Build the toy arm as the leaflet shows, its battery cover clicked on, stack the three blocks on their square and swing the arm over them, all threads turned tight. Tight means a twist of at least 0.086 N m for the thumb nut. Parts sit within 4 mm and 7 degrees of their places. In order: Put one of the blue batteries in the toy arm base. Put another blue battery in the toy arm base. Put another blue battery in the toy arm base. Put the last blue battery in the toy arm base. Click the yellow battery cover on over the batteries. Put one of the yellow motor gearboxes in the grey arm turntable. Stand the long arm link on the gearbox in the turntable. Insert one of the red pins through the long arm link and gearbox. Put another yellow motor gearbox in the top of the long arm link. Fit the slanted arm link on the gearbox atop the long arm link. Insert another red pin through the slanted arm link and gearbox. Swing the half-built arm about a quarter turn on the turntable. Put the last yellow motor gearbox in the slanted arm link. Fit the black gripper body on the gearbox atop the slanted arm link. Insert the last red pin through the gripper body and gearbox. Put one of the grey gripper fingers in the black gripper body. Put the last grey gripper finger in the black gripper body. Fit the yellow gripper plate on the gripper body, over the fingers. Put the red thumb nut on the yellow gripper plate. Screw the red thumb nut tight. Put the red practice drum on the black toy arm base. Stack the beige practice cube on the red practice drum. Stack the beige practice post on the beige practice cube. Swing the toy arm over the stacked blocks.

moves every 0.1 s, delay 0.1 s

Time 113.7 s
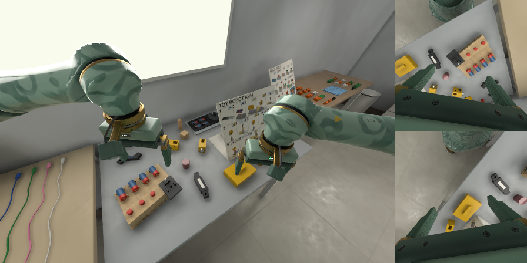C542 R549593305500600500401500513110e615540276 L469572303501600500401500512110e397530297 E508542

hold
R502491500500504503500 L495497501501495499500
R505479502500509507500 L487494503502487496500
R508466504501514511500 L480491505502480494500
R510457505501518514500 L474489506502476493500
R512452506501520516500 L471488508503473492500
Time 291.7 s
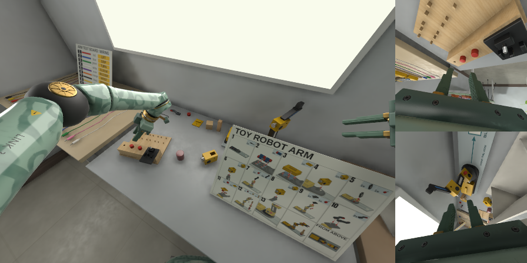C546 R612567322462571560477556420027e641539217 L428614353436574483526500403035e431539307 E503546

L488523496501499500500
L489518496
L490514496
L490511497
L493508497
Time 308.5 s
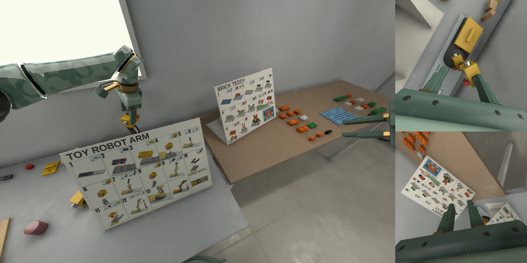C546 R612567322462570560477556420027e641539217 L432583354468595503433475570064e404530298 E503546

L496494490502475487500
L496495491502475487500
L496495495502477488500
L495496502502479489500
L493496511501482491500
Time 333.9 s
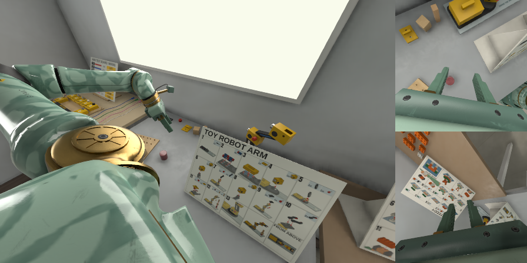C541 R640569191528571565421556473027e571540108 L469592366536593502530490405053e401525316 E558541

L449519497495474511500e494489482
L449519497495473511500e496490485
L450518498495473511500e498491488
L450518497495473511500
L450518496496474510500
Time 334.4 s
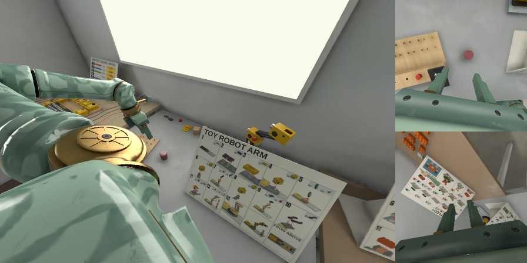C541 R640569191528571565421556473027e571540108 L441603364515599505575492434053e398519306 E558541

L454517496496476510500
L462513497496481508500
L474508498497487506500
L487504499499493503500e499502500
hold
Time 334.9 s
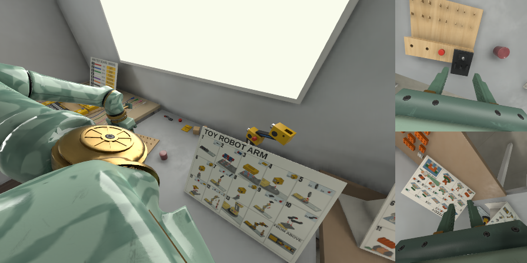C541 R640569191528571565421556474027e571541108 L421610362500600501594500466053e398516305 E558541

hold
L500500500
L500501501500500501492
L503510504
L505520508
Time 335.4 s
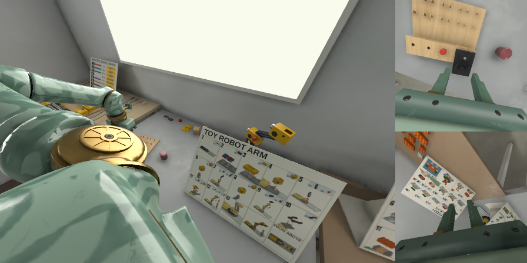C541 R640569192528571565421556474027e571541108 L421611363499600501594501466045e398517305 E558541

L506525510500499500500
L506526509
L505522506
L502518503e501512508
L501515501
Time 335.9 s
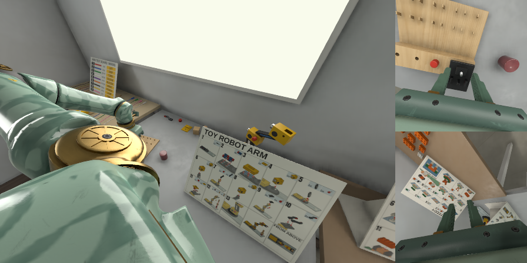C541 R640569191528571565421556473027e571540108 L424623367499600500594501467045e400524314 E558541

L500513501
L500508500
hold
hold
L500500500500500500460
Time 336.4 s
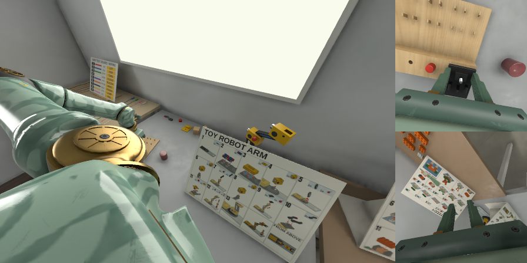C541 R640569192528571565421556474027e571541108 L424629367499600501594501467045e401528316 E558541

L500500500500500500460
L499500500500500500469
hold
L499499500
L500491500
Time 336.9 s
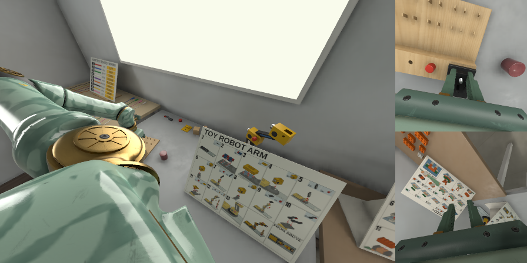C541 R640569192528571565421556474027e571541108 L424629367500600501594500467023e401528316 E558541

L501480500
L506474500500501498500
L514472500500502496500
L526471501501503494500e497495491
L536469501501504492500e498498494
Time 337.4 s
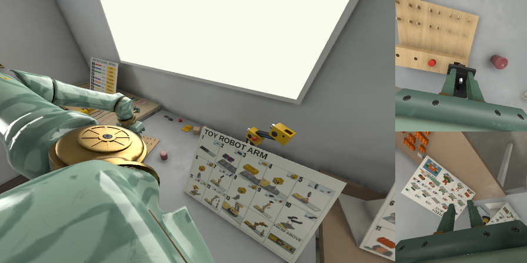C541 R640569192528571565421556474027e571540108 L429617367503600501594497465023e400523313 E558541

L542468501501505491500e499498497
L544467501502506490500e500499499
L544467501502506490500e500501501
L544466501501506490500e501503504
L544467501501506490500e502504507
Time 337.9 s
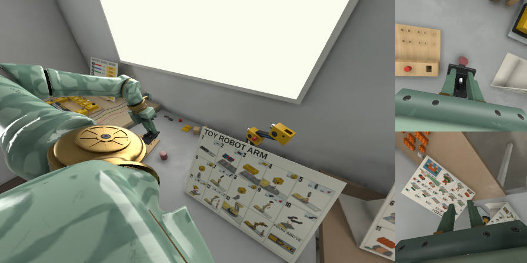C541 R640569192528571565421556474027e571541108 L452598368520598504588483456023e399522311 E558541

L544467501502506490500e503505509
L543467501502505490500e504506511
L544466501502505490500e506507514
L544467501501506490500e508508517
L544466501501506489500e510509519
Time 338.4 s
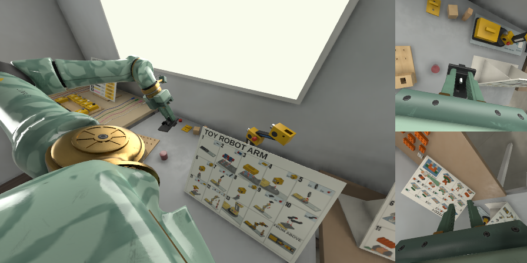C541 R640569192528571565421556474027e571540108 L476580369538592504578470446023e402524317 E558541

L543466501502505490500e512508520
L543466501502505490500e514509522
L544466501502506490500
L543466501502506490500
L542466500502505490500
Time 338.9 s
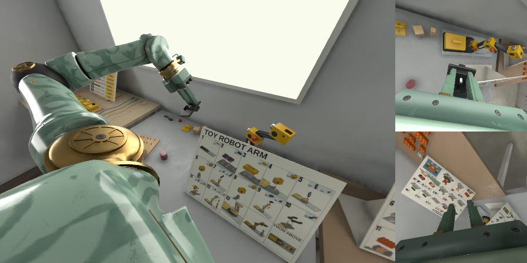C541 R640569192528571565421556474027e571541108 L498563369553585502567460437023e409529329 E558541

L543466500502505490500
L542467500502506490500
L540469501502505490500
L532474501501504492500
L523481500501503494500
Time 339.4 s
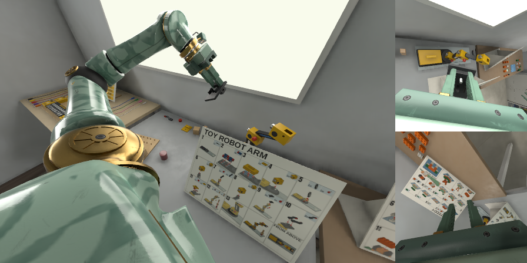C541 R640569192528571565421556473027e571540108 L523543369568573498550451429023e424534343 E558541

L512489500
L503495500
hold
hold
hold
R500504500e500500500 L500504500e500503500
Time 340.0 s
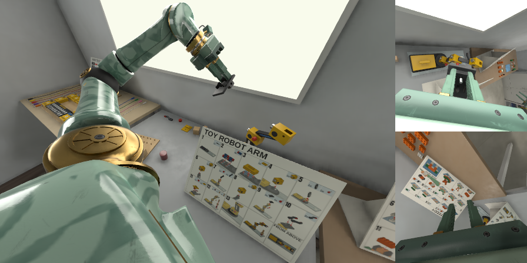C541 R640569192528571565421556474027e571540108 L528539369571570497547449428023e430536347 E558541

R500512500e500502500 L501512501e500509500
R501520501e499505501 L502520501e498512498
R501522501500500501500e500505502 L501523501e496509496
R500520500e500505501 L500520500e496507496
R499516500e499506501 L499515499e498507497
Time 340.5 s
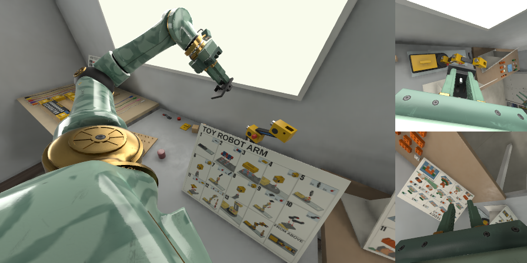C541 R639571191528571565421555474027e569538107 L526541369571570497547449428023e427535345 E558541

R499516500e499506502 L499516500e497507496
R499519500e498505502 L499519500e497506495
R499519500500499500500e498503503 L499519499e496504493
R499516500e497500504 L498516499e496502492
R498510500e496495504 L498509499e497499492
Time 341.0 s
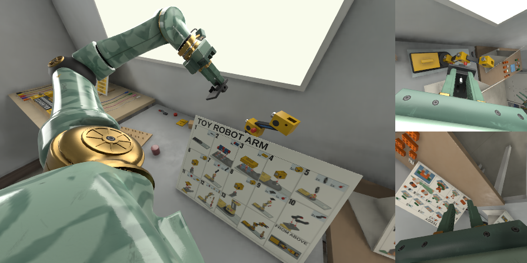C541 R633571187527571565421555473027e563528105 L521541365571571497547450428023e420527339 E558541

R498502499e496490503 L498502499e498494493
Re498492502
L499499499
hold
hold
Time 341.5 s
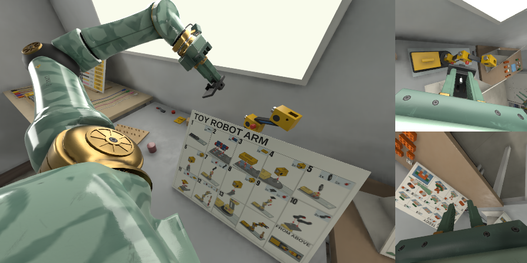C541 R631568186528571565421555473027e560520105 L518538364571570497547449428023e417520335 E558541

hold
Le501510504
Le502518507
Le503518507
Le504516507
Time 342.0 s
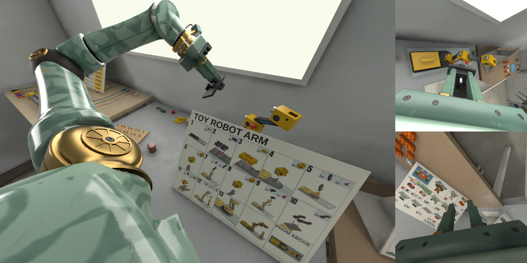C541 R631568186527571565421555473027e560520105 L518538364571570497547449428023e417524337 E558541

Le504514506
hold
hold
hold
hold
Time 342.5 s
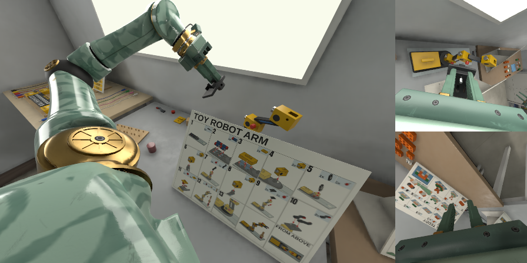C541 R631568185527571565421555473027e560520105 L518538363571570497547449428023e419529339 E558541

L506489496497496504500
L513479491494491508500
L519477488492487510500e567532538
L523477486490485510500
L527478482491484511500
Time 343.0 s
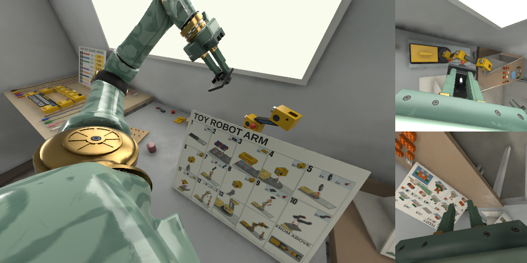C541 R631568185528571565421555473027e560520105 L524530360563578499562449441023e435538349 E558541

L531484479493481512500
L534491476494478513500e550473504
L536496475494477513500e544467498
L537498474494478512500e544465493
L538500473494479511500e543465489
